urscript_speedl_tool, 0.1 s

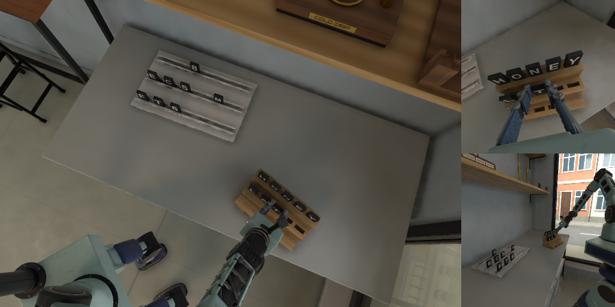R 154 992 115, 41 76 50, 77 1 -64, 35. Base. Camera 1147, 1 96 29, 100 -1 0

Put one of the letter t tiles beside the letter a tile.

speedl(in_tool([-0.001, -0.006, 0.016, 0.00, 0.00, 0.00]), a=5)
rq_move(207)
set_base([0.000, 0.000, 0.00])
